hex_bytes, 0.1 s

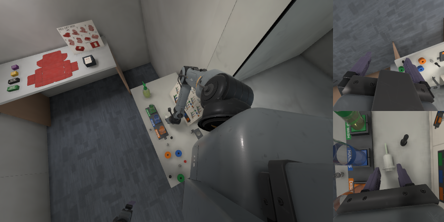R 22 997 364, -23 90 37, 84 0 54, 46. L -193 757 -264, 0 100 0, 18 0 98, 94. Base. Head -80 66. Camera 1071, 0 91 41, 100 0 0

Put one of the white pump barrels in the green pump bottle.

7E58017D77FD8937FF827800800800800800800000800800800800800
